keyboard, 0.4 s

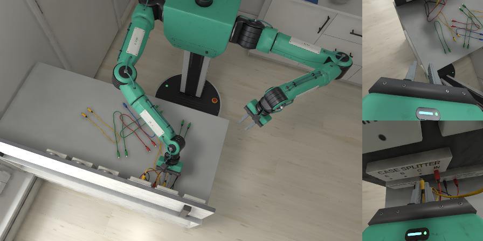R -2 1294 232, -20 73 -65, -96 0 30, 12. L 352 1144 472, -36 92 -17, -61 -9 79, 31. Base. Camera 1468, 5 92 39, 100 -6 0

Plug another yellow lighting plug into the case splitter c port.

R> a5 r2 s14 k1 x12
